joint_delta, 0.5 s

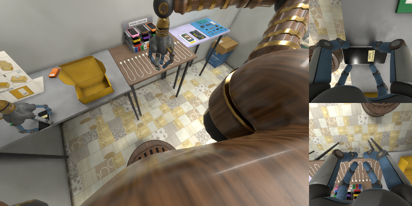R joints 67 108 -88 126 106 -81 13, 539 -289 1053, 0 0 -100, 71 71 0, 30, tips 0 -25 179, 25 0 179, 0 25 179, -25 0 179. L joints 76 77 -93 98 76 -89 -108, 628 534 840, 1 1 -100, 65 76 1, 97, tips 0 59 179, 58 1 178, -1 -58 178, -57 1 178. Torso joints 269. Base. Head -26 61. Camera 94 -28 1496, 43 -22 -87, -44 -90 0

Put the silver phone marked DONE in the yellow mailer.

R500500500500500500500501t500500500i500500500m500500500r500500500 L510504492517508501506482t500494499i492499499m502508499r507499499 B500500500
